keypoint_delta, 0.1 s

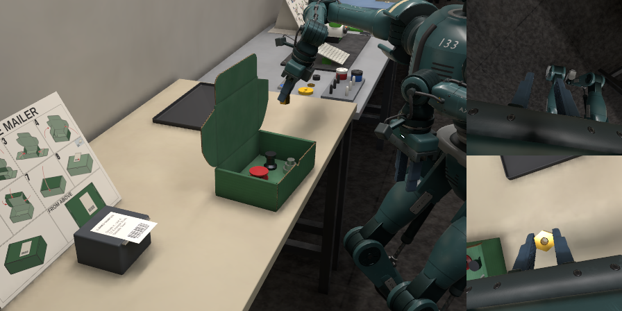R 146 623 1578, -35 93 14, 43 2 90, 27. L 360 609 1051, -1 100 -1, -27 1 96, 34. Base. Camera 752, 0 46 89, 100 1 0

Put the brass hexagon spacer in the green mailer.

R512497437510500517495499484 L500500500 B500500500
